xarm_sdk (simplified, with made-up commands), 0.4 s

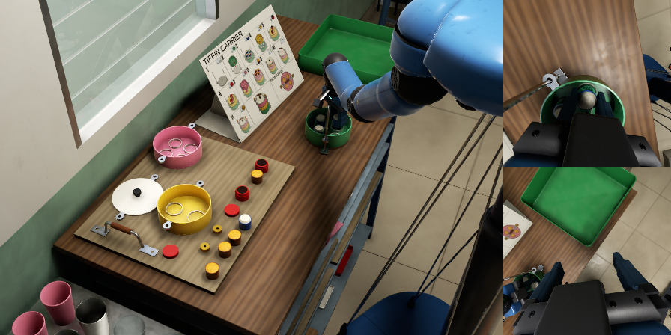R 547 -386 1117, 40 -15 -91, -34 -94 0, 94. L 563 -109 901, -2 -17 -99, -100 9 0, 35. Base. Camera -475 1077 2122, 57 -46 -68, -62 -78 0
right.set_servo_cartesian([547.3, -386.1, 1117.2, 180.0, -25.0, -20.1])
right.set_gripper_position(850)
left.set_servo_cartesian([563.4, -109.0, 900.7, 179.7, -9.7, -95.0])
left.set_gripper_position(315)
base.move(0.0, 0.0, 0.0)

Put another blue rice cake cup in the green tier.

left.set_servo_cartesian([563.4, -108.4, 887.6, 180.0, -9.9, -95.0])
left.set_gripper_position(450)
base.move(0.0, -0.1, 0.0)
